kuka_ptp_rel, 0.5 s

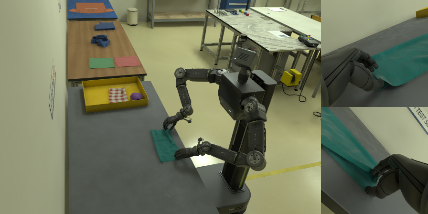R joints 78 44 -123 123 -5 -71 109, 474 -132 22, 34 0 -94, 93 13 34, 27, tips 12 20 104, 17 60 105, 4 59 105, -11 60 102, -23 62 92. L joints 30 58 -65 118 -1 -36 92, 489 146 30, 27 -43 -86, -95 2 -31, 27, tips 13 -19 104, 17 -59 105, 3 -60 105, -10 -60 102, -23 -62 92. Torso joints 714. Base. Camera 1027 1279 1236, -27 -78 -56, -96 28 6

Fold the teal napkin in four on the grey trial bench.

R: PTP_REL {A1 2.63, A2 2.87, A3 0.44, A4 3.81, A5 1.84, A6 0.15, A7 -2.27}
R: GRIP(38.6)
R: SET_thumb({thumb_x -0.2, thumb_y -5.5, thumb_z 0.0})
R: SET_index({index_x 0.2, index_y 4.9, index_z 0.1})
R: SET_middle({middle_x -0.1, middle_y 4.3, middle_z 0.0})
R: SET_ring({ring_x 0.0, ring_y 5.0, ring_z 0.1})
R: SET_little({little_x 0.0, little_y 4.9, little_z 0.1})
L: PTP_REL {A1 2.33, A2 2.90, A3 -0.15, A4 3.28, A5 4.10, A6 -0.99, A7 -1.73}
L: GRIP(38.9)
L: SET_thumb({thumb_x -0.1, thumb_y 4.4, thumb_z 0.0})
L: SET_index({index_x 0.1, index_y -5.4, index_z 0.1})
L: SET_middle({middle_x 0.0, middle_y -4.3, middle_z 0.0})
L: SET_ring({ring_x 0.0, ring_y -5.0, ring_z 0.1})
L: SET_little({little_x 0.0, little_y -4.9, little_z 0.0})
